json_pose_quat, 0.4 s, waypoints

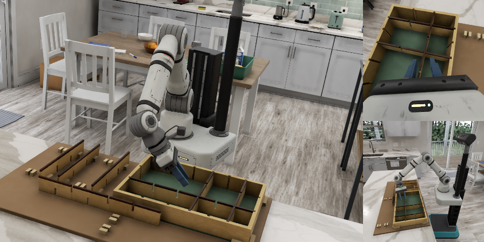R 537 314 127, -29 58 -76, 88 48 3, 34. Base. Camera 1666 880 835, -82 -44 -38, -50 86 11
{"arm": {"position": [0.537, 0.314, 0.127], "rotation": [0.287, -0.474, -0.810, -0.189], "gripper": 0.034}, "base": [0.000, 0.000, 0.000]}

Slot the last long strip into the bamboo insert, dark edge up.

{"arm": {"position": [0.559, 0.279, 0.131], "rotation": [0.283, -0.276, -0.910, -0.125]}}
